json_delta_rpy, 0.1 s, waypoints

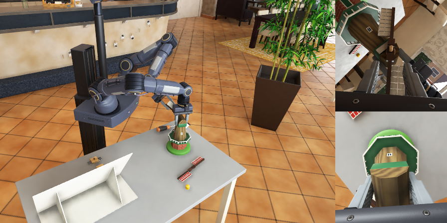R 537 -129 198, 0 0 -100, -86 -51 0, 51. L 447 -55 258, 78 -41 -47, 61 36 71, 38. Base. Camera 740 -1338 1018, -20 83 -52, 96 26 5

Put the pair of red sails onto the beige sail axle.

{"right": {"position": {"x": -0.7, "y": 0.0, "z": 0.6}, "rotation": {"roll": 0.0, "pitch": 0.1, "yaw": 0.0}, "grip": 0.38}, "left": {"position": {"x": -18.9, "y": 10.9, "z": 12.0}, "rotation": {"roll": -0.1, "pitch": -0.1, "yaw": -0.1}}, "base": {"forward": -0.2, "left": 0.1, "turn_left": 0.0}}
